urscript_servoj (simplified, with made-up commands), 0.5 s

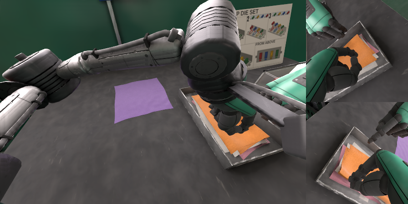R joints 100 70 -66 108 119 -98 -72, 449 -261 86, 8 -15 -99, -42 89 -17, 0, tips 14 41 125, 24 48 125, 7 52 126, -9 40 64, -22 39 57. L joints 110 23 -75 121 82 -77 35, 377 -95 96, -4 9 -100, -42 90 10, 0, tips 32 -78 95, 29 -110 122, 6 -40 64, -10 -38 59, -22 -38 55. Torso joints 111. Base. Head 12 28. Camera 226 19 338, 67 18 -72, 20 -98 -7
right: servoj([1.7522, 1.2248, -1.1592, 1.8865, 2.0807, -1.7190, -1.2512])
right: rq_move(255)
right: set_thumb([0.014, 0.041, 0.125])
right: set_index([0.024, 0.048, 0.125])
right: set_middle([0.007, 0.052, 0.126])
right: set_ring([-0.009, 0.040, 0.064])
right: set_little([-0.022, 0.039, 0.057])
left: servoj([1.9163, 0.3957, -1.3052, 2.1144, 1.4249, -1.3419, 0.6068])
left: rq_move(255)
left: set_thumb([0.032, -0.078, 0.095])
left: set_index([0.029, -0.110, 0.122])
left: set_middle([0.006, -0.040, 0.064])
left: set_ring([-0.010, -0.038, 0.059])
left: set_little([-0.022, -0.038, 0.055])
set_torso([0.111])
set_base([0.000, 0.000, 0.0000])
set_head([0.2101, 0.4877])

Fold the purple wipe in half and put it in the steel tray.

right: servoj([1.7637, 1.1920, -1.1230, 1.7965, 2.1910, -1.7544, -1.2579])
right: set_thumb([0.015, 0.044, 0.124])
right: set_index([0.024, 0.050, 0.125])
right: set_middle([0.007, 0.051, 0.126])
right: set_ring([-0.009, 0.040, 0.065])
right: set_little([-0.021, 0.039, 0.059])
left: servoj([1.8816, 0.6182, -1.2395, 2.1351, 1.5125, -1.3105, 0.4012])
left: set_thumb([0.033, -0.078, 0.094])
left: set_little([-0.023, -0.037, 0.056])
